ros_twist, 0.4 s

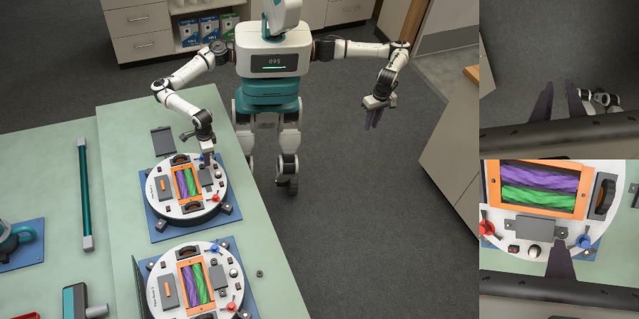R 482 -304 121, 0 0 -100, -97 -25 0, 0. L 382 399 208, 0 0 -100, 32 -95 0, 25. Base. Camera 1573 -202 1440, -64 2 -77, 4 100 -1

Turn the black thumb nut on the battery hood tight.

right_twist: {linear: {x: 0.004, y: -0.050, z: -0.016}, angular: {x: 0.00, y: 0.00, z: 0.00}}
right_gripper: {position: 0.000}
left_twist: {linear: {x: 0.000, y: 0.000, z: 0.000}, angular: {x: 0.00, y: 0.00, z: 0.00}}
left_gripper: {position: 0.025}
cmd_vel: {linear: {x: 0.000, y: 0.000}, angular: {z: 0.000}}
